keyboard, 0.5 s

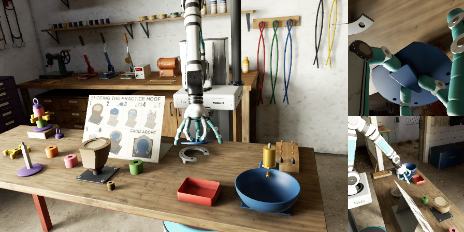R 53 469 1003, -4 91 -41, -11 -42 -90, 36, tips 0 -26 132, 89 -29 145, 16 21 133, -16 21 133, -89 -29 145. Base. Camera 596, -3 33 94, 100 9 0

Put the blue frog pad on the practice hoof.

> a103 r33 s17 k4 e47 l17 x15
